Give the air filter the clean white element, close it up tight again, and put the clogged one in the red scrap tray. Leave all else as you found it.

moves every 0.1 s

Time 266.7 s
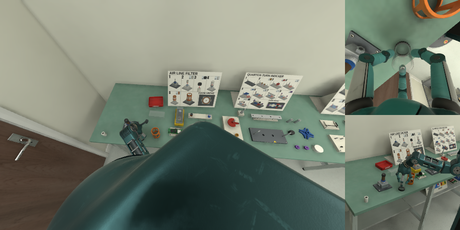C561 R436703318500600500513500401044t500470653i527515652m474515652e477647248

R500500500500499500500t500498500i502501500m498501500
R500497500t500494500i505503500m495503500
R500484500
R500469500
R500460500i501500500
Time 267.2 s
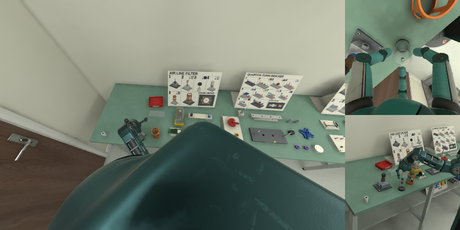C561 R436696318500600500513500401055t500464653i531518652m469518652e477647248

R499457501
R495461505499504500500
R489468511497509500500
R480481521494519500500
R471493531491527500500
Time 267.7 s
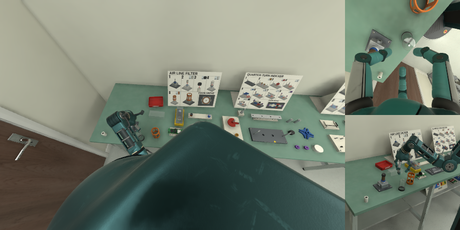C561 R430678325499600494493494400056t500464653i532518652m469518652e469644259

R465499537490532501500
R464500538490534502500
R468500535491533503500
R473503530493529504500
R481512520496520503500
